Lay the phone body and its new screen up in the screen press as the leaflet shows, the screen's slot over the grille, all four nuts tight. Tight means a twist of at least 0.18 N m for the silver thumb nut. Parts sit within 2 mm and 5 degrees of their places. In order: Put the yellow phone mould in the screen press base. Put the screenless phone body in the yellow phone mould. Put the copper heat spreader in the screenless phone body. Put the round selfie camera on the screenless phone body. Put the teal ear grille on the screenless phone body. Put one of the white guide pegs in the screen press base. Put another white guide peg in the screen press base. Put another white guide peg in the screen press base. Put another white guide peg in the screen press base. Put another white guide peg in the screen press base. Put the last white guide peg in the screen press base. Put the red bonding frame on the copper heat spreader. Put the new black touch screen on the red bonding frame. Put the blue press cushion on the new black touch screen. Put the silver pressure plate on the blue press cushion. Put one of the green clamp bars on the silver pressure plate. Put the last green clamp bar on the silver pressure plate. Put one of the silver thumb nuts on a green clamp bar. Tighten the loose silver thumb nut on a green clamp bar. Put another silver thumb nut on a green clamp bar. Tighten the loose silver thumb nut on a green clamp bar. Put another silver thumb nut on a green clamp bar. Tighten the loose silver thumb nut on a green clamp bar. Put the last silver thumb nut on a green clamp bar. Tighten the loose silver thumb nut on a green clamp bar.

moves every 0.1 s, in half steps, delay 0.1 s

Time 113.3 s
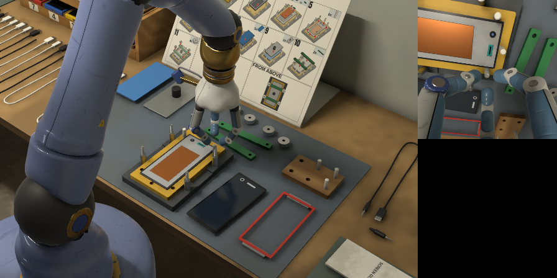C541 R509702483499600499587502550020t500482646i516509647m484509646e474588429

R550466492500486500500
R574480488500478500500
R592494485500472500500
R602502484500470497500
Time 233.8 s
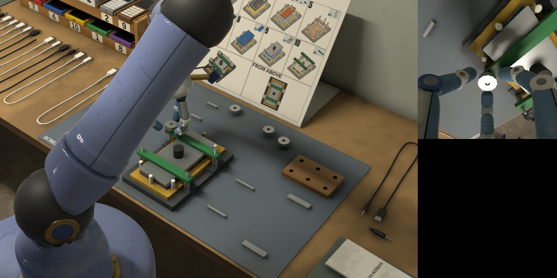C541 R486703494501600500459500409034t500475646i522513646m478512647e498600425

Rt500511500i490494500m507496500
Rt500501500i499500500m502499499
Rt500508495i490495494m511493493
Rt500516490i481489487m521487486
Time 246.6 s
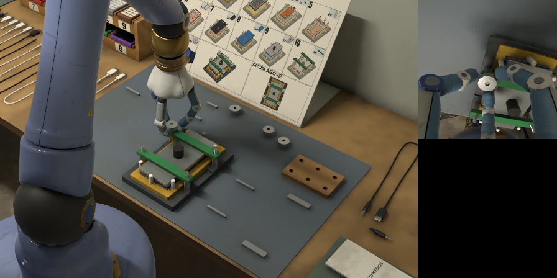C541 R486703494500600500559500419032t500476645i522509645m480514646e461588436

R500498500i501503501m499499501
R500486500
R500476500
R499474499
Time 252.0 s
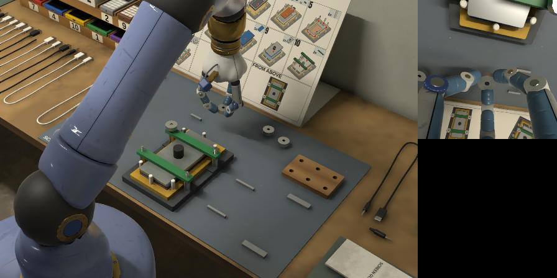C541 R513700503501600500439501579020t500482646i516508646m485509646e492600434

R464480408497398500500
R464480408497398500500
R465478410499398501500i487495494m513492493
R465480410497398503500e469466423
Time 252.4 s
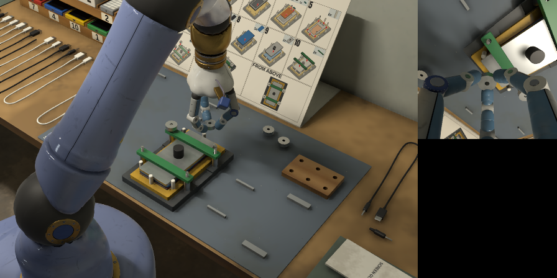C541 R505696485502600500401502517020t500482646i516508646m485509646e487590418

R465482410497398503500e459468426
R466486414499404501500e450470435
R471500425499416501500e456478450
R478516441497434500500e477490467
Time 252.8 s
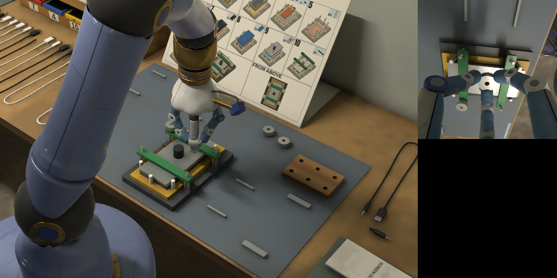C541 R498692466501600501415501447020t500482646i515509646m485508646e478582402

R487524466499460501500e500500486
R493524484499484501500e514506498
R499516496499496501500i488493494e515506502
hold
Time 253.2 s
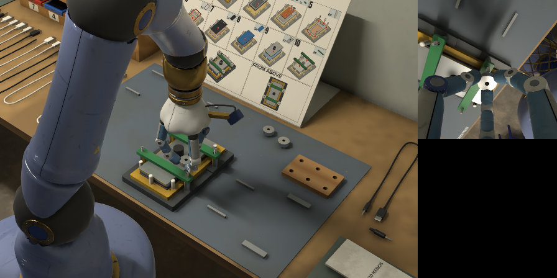C541 R495695458501600500436501423020t500482646i515509646m485508646e476581398

hold
hold
R500508500
R501516499
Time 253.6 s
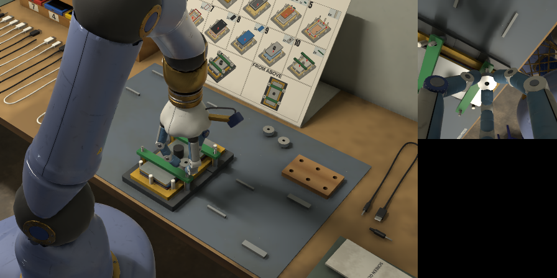C541 R495697458500600500436500423020t500482646i516509646m485508646e476582398

R503518500
R501514499
R500512500
R500512500
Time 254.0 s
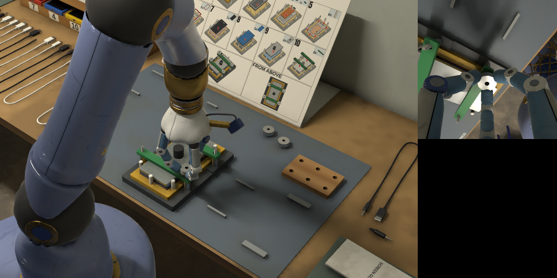C541 R495700458500600499436500423020t500482646i516509646m485508646e480583400

R500510500
hold
hold
R500502500500546500500
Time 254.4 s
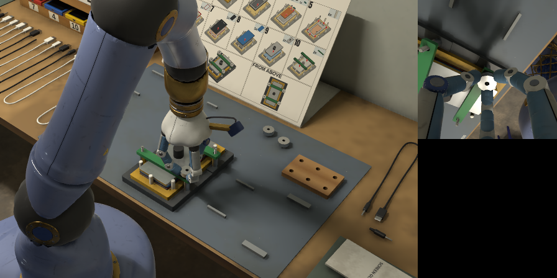C541 R495702458500600500436500423020t500482646i516508646m485508646e481584400

R499502501500596500500
R499502501499618499500
R500500500499620499500
R500500500500620500500
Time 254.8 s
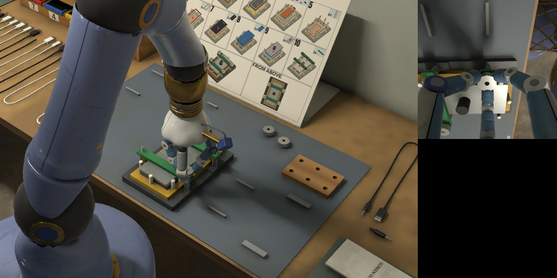C541 R495702458501600499406500466020t500482646i516508646m486509646e476582403

R500502500500620500500
R500502500500620500500
R500502500500620500500i487496494m512491493
R500500500500620500500
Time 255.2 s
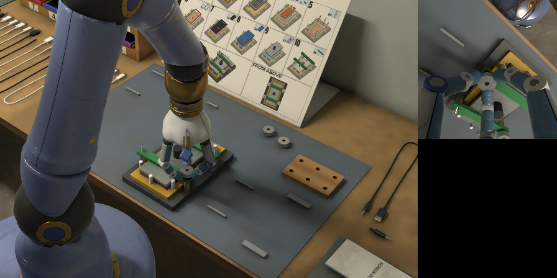C541 R495702458500600499419501559020t500482646i516508646m485509646e471581407

R500500500500620500500
R500502500500620500500
R500502500500618500500
R500500500500620500500
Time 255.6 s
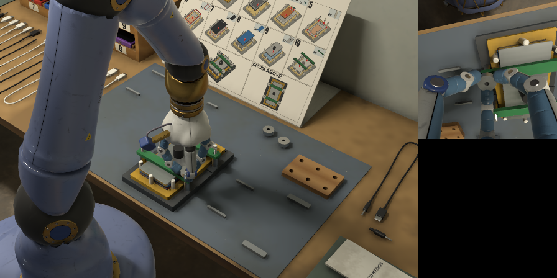C541 R495702458500600499482501598020t500482646i516509646m485508646e468580409

R500500500500620500500
R500502500500620500500
R500502500500620500500
R500500500500620500500
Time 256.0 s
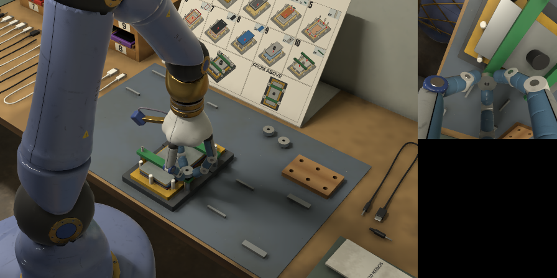C541 R495702458500600499563501578020t500482646i516509646m485508646e466580410

R500500500501618499500
R499502499501618499500
R499500499500620500500
R499500499500620500500
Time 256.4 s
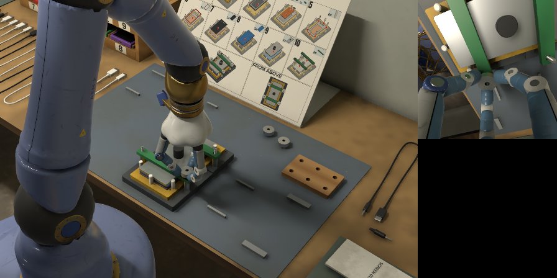C541 R495702458500600500600500492020t500482645i516509646m485509646e464580411

R497500500500618500500
R497500500501618499500
R499500501500618500500
R497500500500618500500i487493494
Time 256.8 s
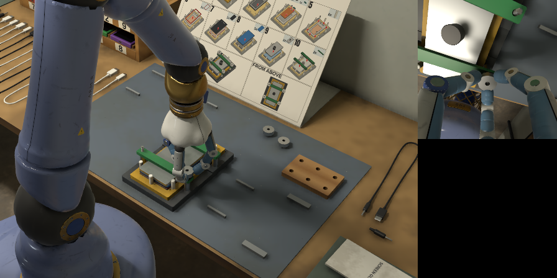C541 R495702458501600500559500419020t500482645i516509646m485509646e463580412

R497502500500612500500
R497500500500572500500
R499500501500528500500
hold
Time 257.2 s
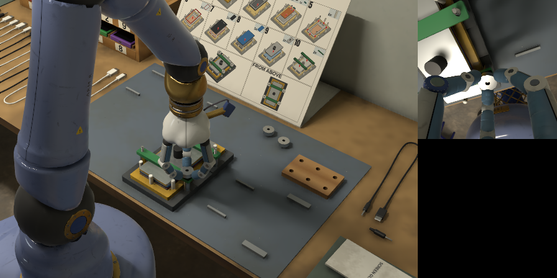C541 R495702458501600500498500400020t500482645i517508646m486509646e462580413

hold
Rt500507497i489496495m509492495
Rt500502499i496499499m503497499
Rt500499500i501500500m499500500
Rt500499500i501500500m499501500
Rt500498500i501501500m498501500
Rt500498500i501501500m498501500
Rt500495500i503502500m495502500
Ri504503500m495502500
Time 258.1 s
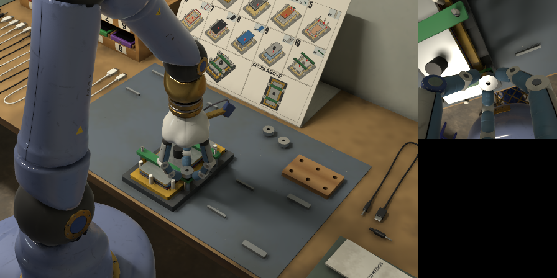C541 R495702458501600500498500400025t500480646i519510647m483511646e462580413

Rt500496501i503502500
hold
R501500499500492500500i500501500m499501500
R501500499500452500500e509500495
